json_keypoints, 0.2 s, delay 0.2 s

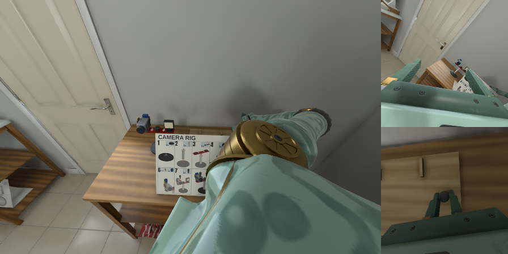R 91 -781 68, 25 -37 -89, -84 -55 -1, 22. L 370 249 344, 68 -73 -7, -64 -64 43, 110. Base. Head -63 38. Camera 71 -77 646, 36 -70 -62, -89 -46 0
{"right": {"points": [60.1, -736.6, 174.9, 108.4, -769.4, 67.9, 73.0, -792.7, 67.5]}, "left": {"points": [288.2, 337.0, 352.6, 328.0, 207.9, 371.7, 411.4, 290.8, 316.4]}, "base": [0.0, 0.0, 0.000], "head": [-1.097, 0.668]}

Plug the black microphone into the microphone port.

{"right": {"points": [62.5, -735.1, 214.5, 101.4, -774.0, 107.4, 84.7, -785.0, 107.2]}, "left": {"points": [288.3, 337.1, 352.5, 328.1, 208.0, 371.6, 411.6, 291.0, 316.3]}, "head": [-1.095, 0.668]}
